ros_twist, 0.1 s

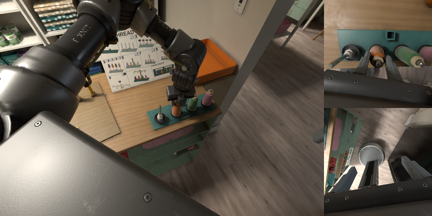R 362 -222 1269, 0 0 -100, 0 -100 0, 110. L 524 183 971, 16 13 -98, 62 -78 0, 37. Base. Head 29 54. Camera 114 36 1524, 51 29 -81, 49 -87 0

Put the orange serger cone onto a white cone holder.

right_twist: {linear: {x: 0.000, y: 0.000, z: 0.000}, angular: {x: 0.00, y: 0.00, z: 0.00}}
right_gripper: {position: 0.110}
left_twist: {linear: {x: 0.000, y: 0.000, z: 0.000}, angular: {x: 0.00, y: 0.00, z: 0.00}}
left_gripper: {position: 0.051}
cmd_vel: {linear: {x: 0.000, y: 0.000}, angular: {z: 0.00}}
head: {pan: 0.00, tilt: 0.00}
